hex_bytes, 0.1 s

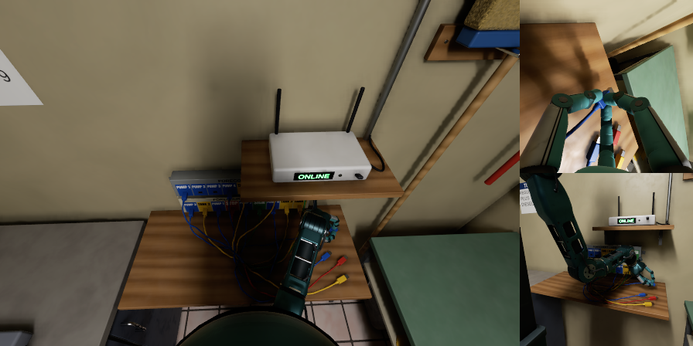R 269 738 416, 70 68 20, 57 -36 -74, 8, tips 0 -16 152, 3 2 150, -15 8 152. Base. Camera 1678, 0 73 68, 100 0 0

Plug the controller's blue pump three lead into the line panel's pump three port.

8078007FC800800800FFF80080080080980280C800800800800800800
